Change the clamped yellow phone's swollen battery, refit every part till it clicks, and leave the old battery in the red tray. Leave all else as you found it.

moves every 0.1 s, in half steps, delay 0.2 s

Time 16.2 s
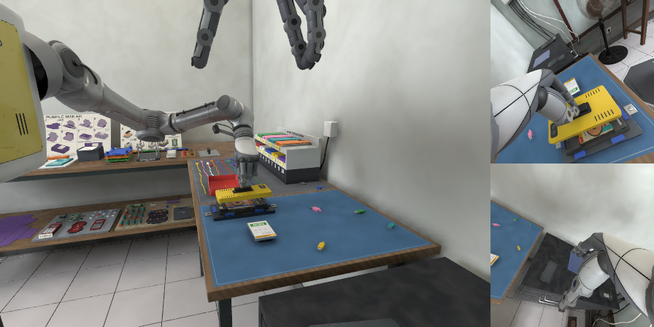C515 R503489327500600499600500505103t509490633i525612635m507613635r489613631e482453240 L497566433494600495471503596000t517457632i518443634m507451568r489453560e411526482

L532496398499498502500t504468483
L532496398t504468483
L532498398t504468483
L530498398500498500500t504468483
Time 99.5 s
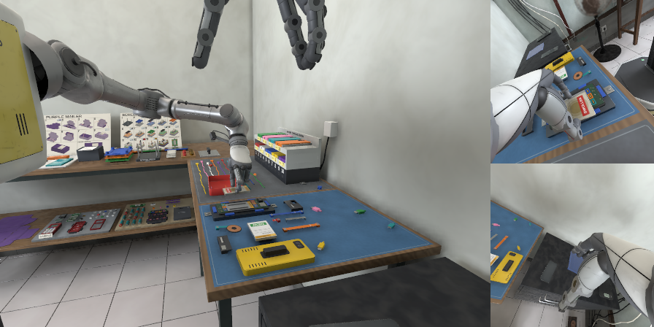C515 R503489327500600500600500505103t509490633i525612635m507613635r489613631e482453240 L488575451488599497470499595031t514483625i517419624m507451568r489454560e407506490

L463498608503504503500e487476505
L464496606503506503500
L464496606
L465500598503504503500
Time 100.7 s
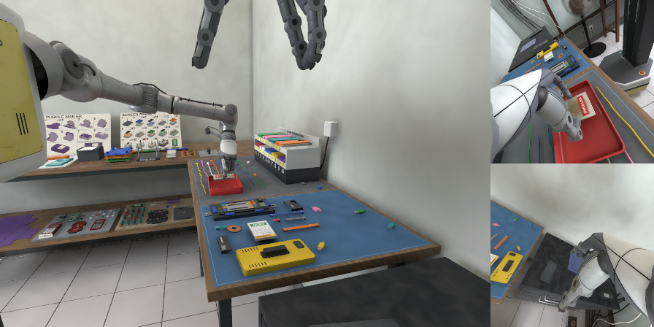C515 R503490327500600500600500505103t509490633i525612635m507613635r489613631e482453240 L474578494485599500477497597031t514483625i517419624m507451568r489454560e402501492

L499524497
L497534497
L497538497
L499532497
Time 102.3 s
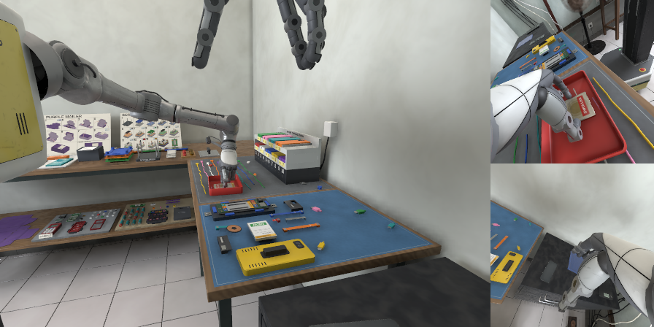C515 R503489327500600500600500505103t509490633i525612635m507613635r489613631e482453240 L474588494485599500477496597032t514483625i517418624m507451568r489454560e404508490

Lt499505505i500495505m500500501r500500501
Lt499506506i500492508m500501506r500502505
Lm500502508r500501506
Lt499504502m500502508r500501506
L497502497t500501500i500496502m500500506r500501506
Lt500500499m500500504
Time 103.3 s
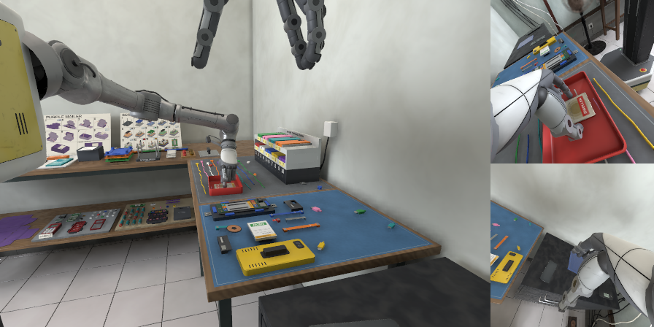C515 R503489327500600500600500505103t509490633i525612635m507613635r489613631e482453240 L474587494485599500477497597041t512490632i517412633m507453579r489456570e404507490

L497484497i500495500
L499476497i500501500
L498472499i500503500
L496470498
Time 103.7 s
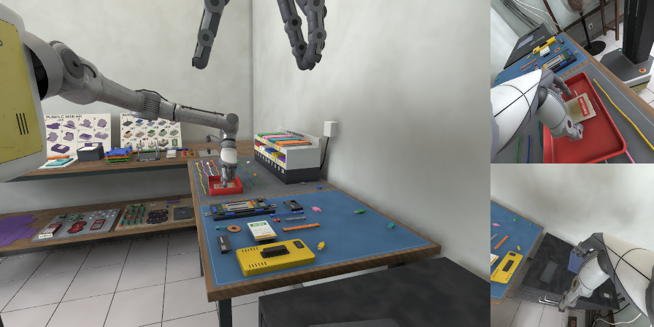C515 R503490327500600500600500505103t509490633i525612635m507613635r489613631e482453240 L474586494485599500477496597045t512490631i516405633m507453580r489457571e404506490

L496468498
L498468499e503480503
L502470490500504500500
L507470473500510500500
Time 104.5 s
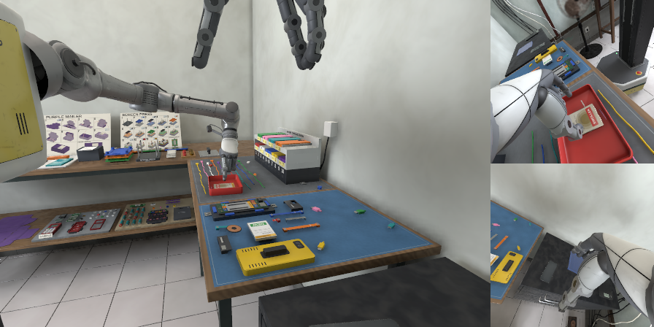C515 R503489327500600500600500505103t509490633i525612635m507613635r489613631e482453240 L476575489485599502484496599043t512490631i516408633m507453580r489457571e403500492

L530498413498540499500
L528498412498538499500
L528498412498538499500
L529496410498540499500
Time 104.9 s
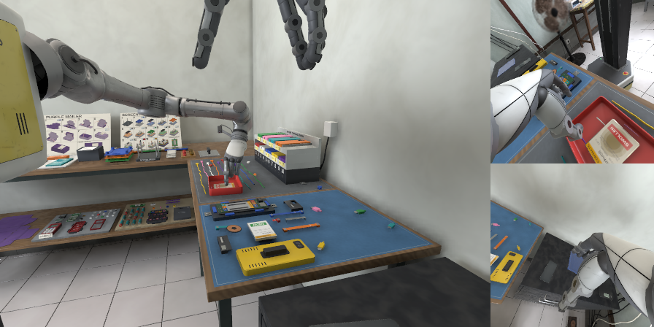C515 R503490327500600499600500505103t509490633i525612635m507613635r489613631e482453240 L482575472486599505512497599043t512490631i516408633m507453580r489457571e412505489

L531496411498540499500e568526468
L530498413497538501500
L530498413497538501500
L529498410498540499500e574514457
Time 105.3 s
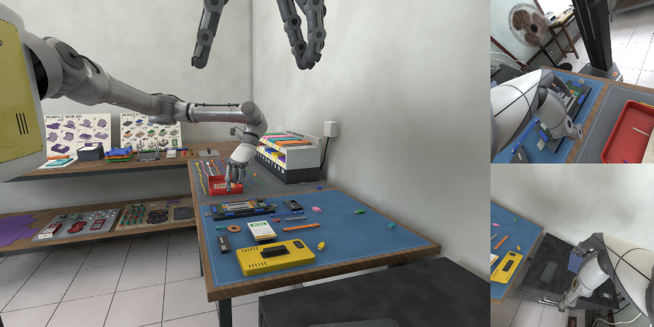C515 R503489327500600499600500505103t509490633i525612635m507613635r489613631e482453240 L489574454488599507539498592043t512490631i516408633m507453580r489457571e424511484

L528498412500540500500e576496458
L527496414500538500500e581484456
L528498412498538499500e581480451
L530498413498538499500e581480445
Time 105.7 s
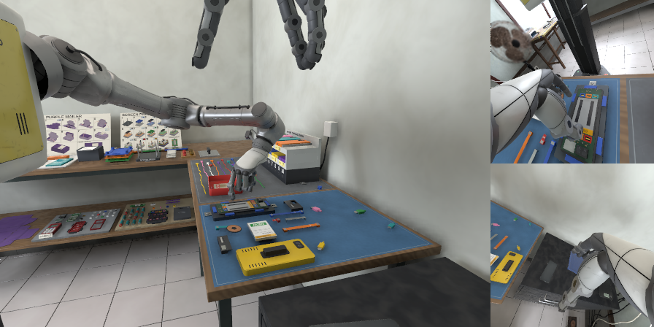C515 R503489327500600499600500505103t509490633i525612635m507613635r489613631e482453240 L496575437490599510563499577043t512490631i516408633m507453580r489457571e439514476

L530498413498540499500e582476439
L528496412498540499500e578482433
L527496414498538499500e576482428
L527500416498538499500e568486424
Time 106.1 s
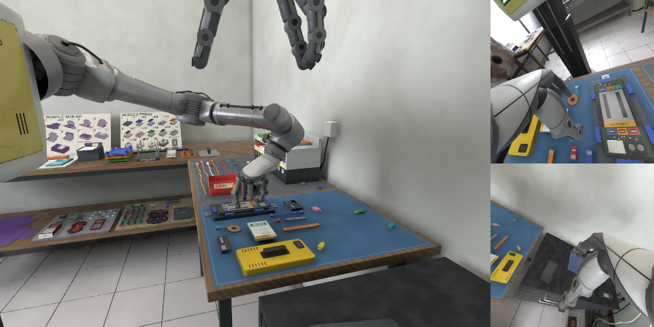C515 R503490327500600499600500505103t509490633i525612635m507613635r489613631e482453240 L502575419492599512582500557043t512490631i516408633m507453580r489457571e455509465

L522510431498530499500e556486432
L514524456498520499500e539496447
L506526481e519504471
L500514496
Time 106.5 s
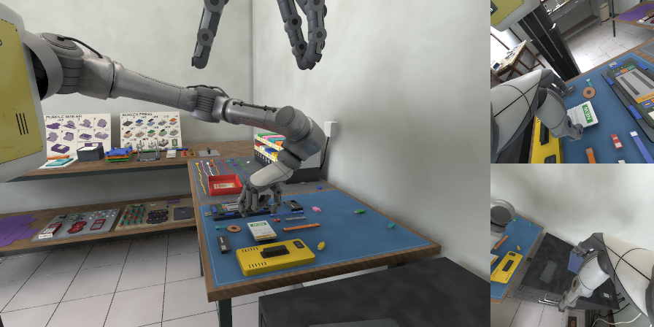C515 R503490327500600500600500505103t509490633i525612635m507613635r489613631e482453240 L508576402496599512594500533043t512490631i516408633m507453580r489457571e469505451

hold
L496498500
hold
hold
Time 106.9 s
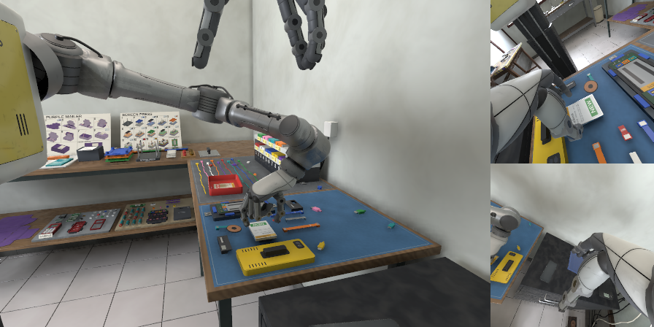C515 R503489327500600500600500505103t509490633i525612635m507613635r489613631e482453240 L509579400496599512596500530043t512490631i516408633m507453580r489457571e471506448

hold
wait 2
L498498499
L498504506
L498516516
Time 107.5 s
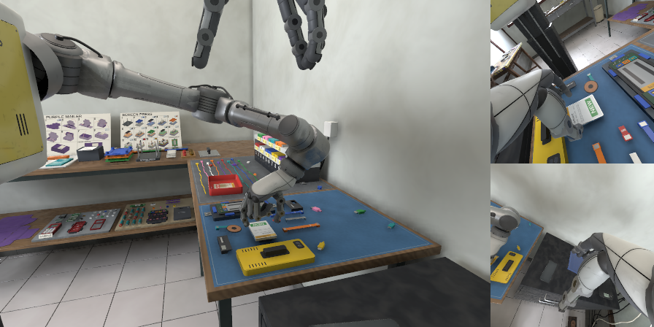C515 R503490327500600500600500505103t509490633i525612635m507613635r489613631e482453240 L509579400496599512595500530043t512490631i516408633m507453580r489457571e471506448

L496526520
L496528514
L498522506
L497510501
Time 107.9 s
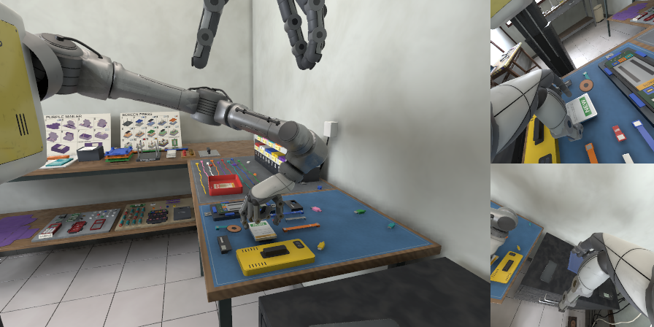C515 R503490327500600500600500505103t509490633i525612635m507613635r489613631e482453240 L509583403496599511595500530043t512490631i516408633m507453580r489457571e470507449

hold
hold
hold
hold
L498500499t501498498i501502498
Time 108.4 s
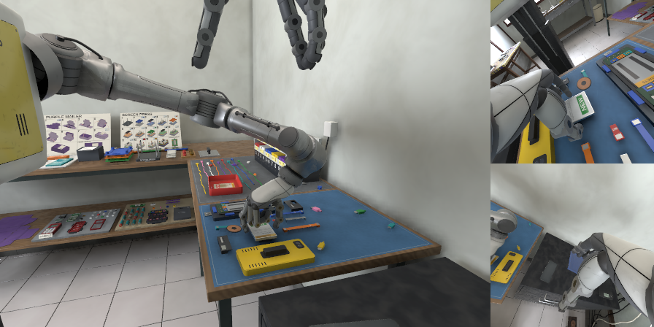C515 R503489327500600500600500505103t509490633i525612635m507613635r489613631e482453240 L509586403496599512595500530043t512490631i516408633m507453580r489457571e469509449

Lt501495495i500506495
Lt502492492i500508492
L498500499t502491493i500509493
Lt501497496i501504496
Lt500499498i500504498
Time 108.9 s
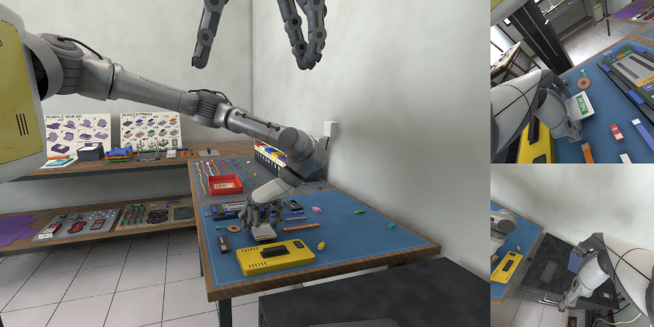C515 R503490327500600500600500505103t509490633i525612635m507613635r489613631e482453240 L509586403496599512595500530033t514484625i516415626m507453580r489457571e469509448

Lt499501504i500503500m500500499
Lt500495503i501506499m500500497r500500498
Lt500488501i501510498m500500496r500500497
Lt500488499i501511497r500500497
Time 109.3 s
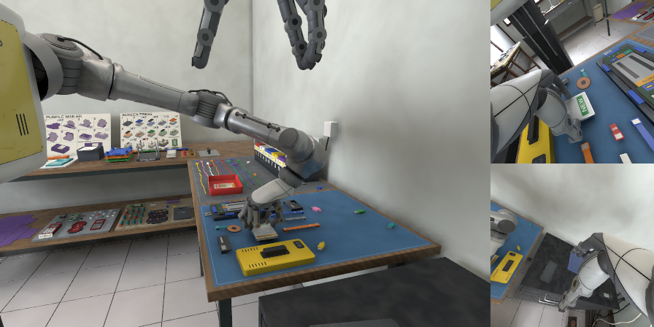C515 R503490327500600500600500505103t509490633i525612635m507613635r489613631e482453240 L509586403496599512595500530031t514483625i516419624m507453580r489456571e469509448

Lt501487497i502513496m500500497r500500497
L498498499t501486495m500500497r500500497
L496496498t501486495m500500497r500500497
L496490498t501486496m500500497r500499497
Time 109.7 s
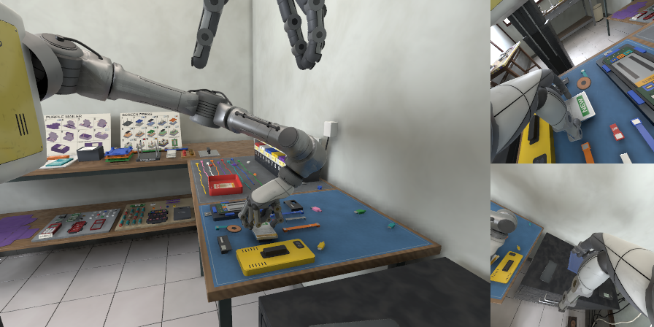C515 R503490327500600500600500505103t509490633i525612635m507613635r489613631e482453240 L509586403496599512595500530030t514482626i516419624m507453576r489456567e469509448

L497486501t501486497m500500497r500499497
L497482501t501486497m500500497r500499497
L498482499t501486497m500500497r500499497
L498480499t501486497m500499497
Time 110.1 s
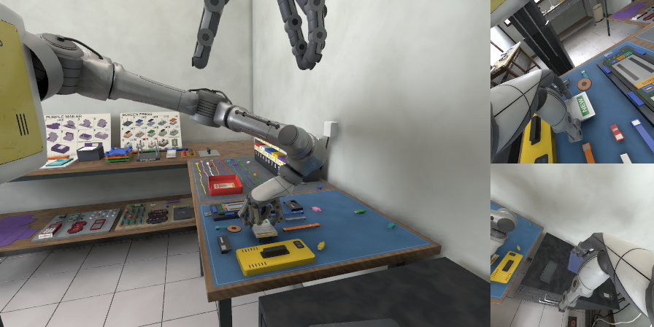C515 R503490327500600500600500505103t509490633i525612635m507613635r489613631e482453240 L509584403496599512595500530030t514483625i517419624m507453572r489455563e469509449

L498482499t501486497r500499499
L498488499t501486497r500499499
Lt501486497m500499499
Lt501486497
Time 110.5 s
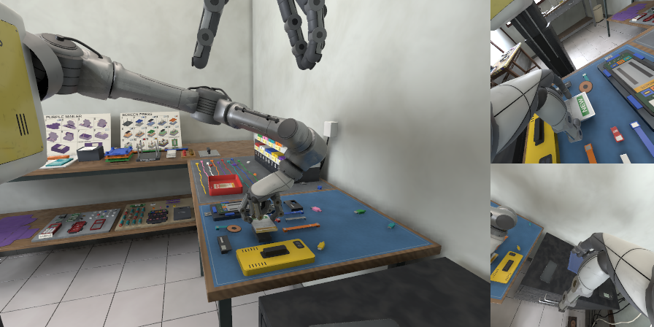C515 R503490327500600500600500505103t509490633i525612635m507613635r489613631e482453240 L509581403496599512595500530031t514483624i517419624m507452568r489454561e469507450

Lt501486497
L498494499t501486497
L497486503500494500500t501486497
L494476510500486500500t501486497
L488476519500476500500t501486497
L485484526503468499500t501486497
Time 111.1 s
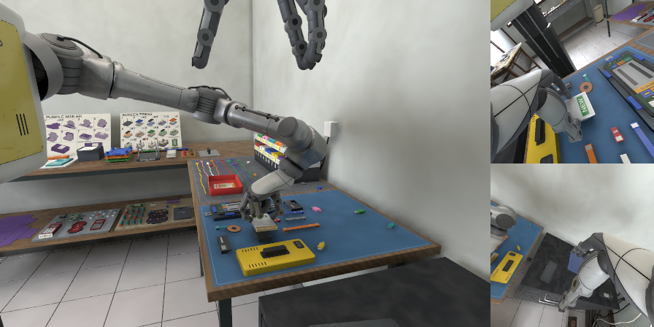C515 R503490327500600500600500505103t509490633i525612635m507613635r489613631e482453240 L509580404496599512595500531031t514483624i517419624m507451568r489454560e469506450

L485492531502462501500t501486497
L485494531500462500500t501486497e472490536
L485496531500462500500t501486497
L483498530502462501500t501486497
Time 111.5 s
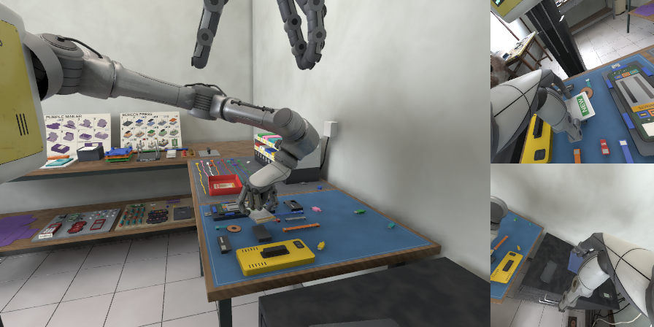C515 R503489327500600500600500505103t509490633i525612635m507613635r489613631e482453240 L506577409494599512586499551031t514483624i517419624m507451568r489454560e464504458

L483498530502462501500t501486497
L486496529500462500500
L486498529500462500500
L484498528501462498500
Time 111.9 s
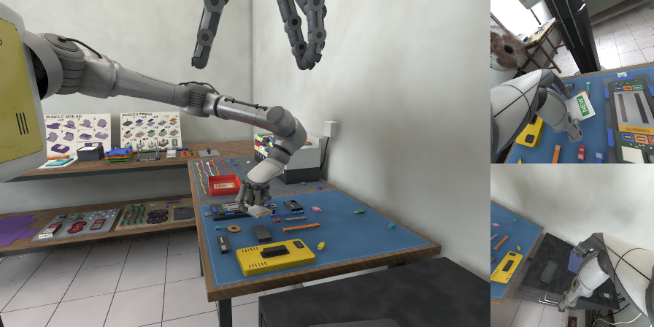C515 R503490327500600500600500505103t509490633i525612635m507613635r489613631e482453240 L503576415490599511569499572031t514483624i517419624m507451568r489454560e457502466

L483498530501462498500
L483498530500462500500
L486496529500462500500
L484498528502462501500e462482528
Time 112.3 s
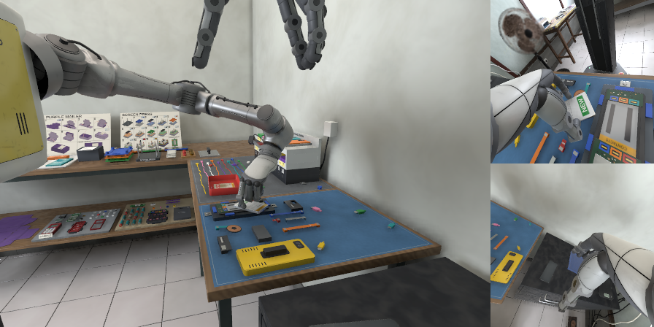C515 R503490327500600500600500505103t509490633i525612635m507613635r489613631e482453240 L500577421488599508547498588031t514483624i517419624m507451568r489454560e447500474

L484498528502462501500
L483498530500464500500
L486496529501464498500
L483496530501462498500
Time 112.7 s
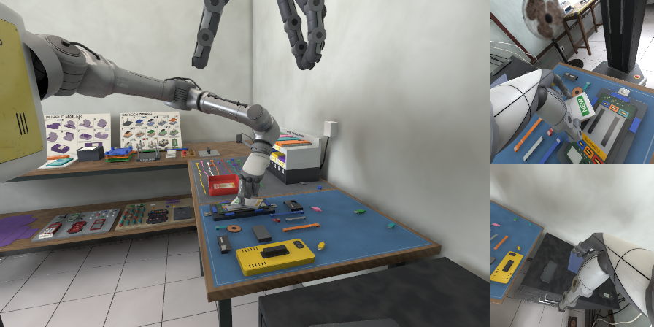C515 R503490327500600500600500505103t509490633i525612635m507613635r489613631e482453240 L498577427486599506521498598031t514483624i517419624m507451568r489454560e439497481

L484496528503462499500
L484500528502462501500
L486506529500464500500
L487514527501466498500
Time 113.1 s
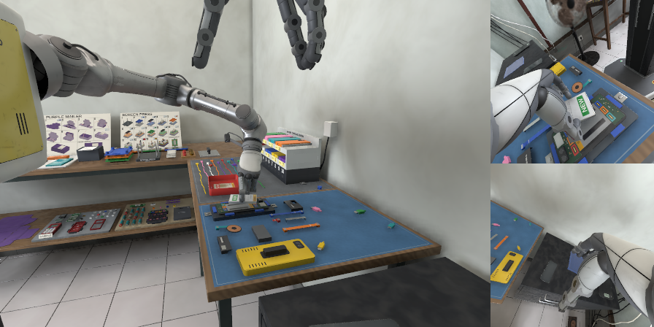C515 R503489327500600500600500505103t509490633i525612635m507613635r489613631e482453240 L495576434485599502495497600031t514483624i517419624m507451568r489454560e429493486

L488524519501474498500
L492528510500486500500
L497520503500494500500
hold
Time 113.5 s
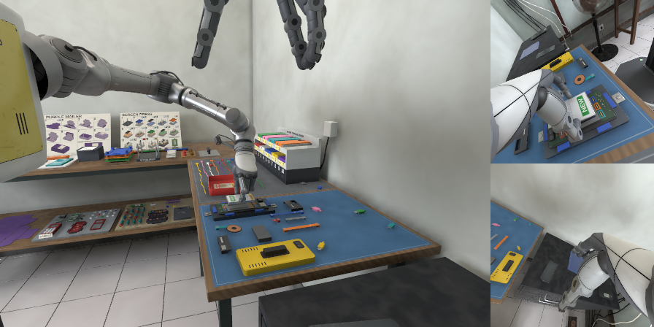C515 R503489327500600500600500505103t509490633i525612635m507613635r489613631e482453240 L492580439485599499471496596031t514483624i517419624m507451568r489454560e421490489

hold
hold
hold
hold
